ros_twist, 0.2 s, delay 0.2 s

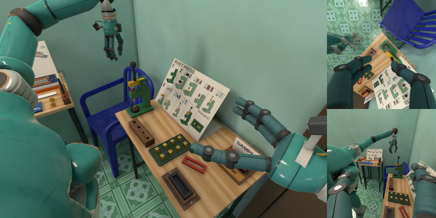R 400 -148 453, -22 97 -7, 97 23 3, 126, tips 0 -75 146, 12 74 147, -12 74 147. L 412 484 373, 1 -2 -100, 75 66 -1, 43, tips 0 30 145, 12 -29 147, -12 -29 146. Base. Camera 191 -274 670, 41 65 -63, 85 -53 0

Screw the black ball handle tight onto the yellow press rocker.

finished: true
